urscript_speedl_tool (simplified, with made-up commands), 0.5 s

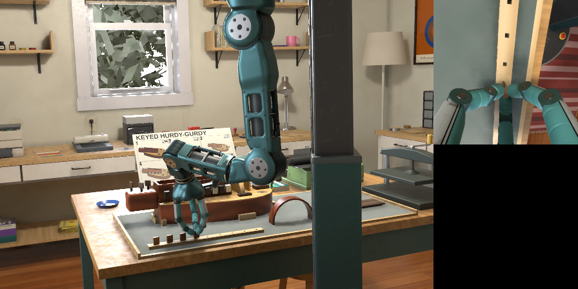R -77 456 1415, 15 98 -10, -9 -8 -99, 6, tips 0 -11 151, 10 6 151, -9 5 151. Base. Camera 503, 0 14 99, 100 3 0

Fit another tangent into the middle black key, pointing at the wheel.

speedl(in_tool([0.003, 0.001, -0.022, 0.02, -0.02, 0.00]), a=5)
rq_move(255)
set_thumb([0.000, 0.000, 0.000])
set_index([-0.003, -0.002, -0.001])
set_middle([0.000, 0.000, 0.000])
set_base([0.000, 0.000, 0.000])
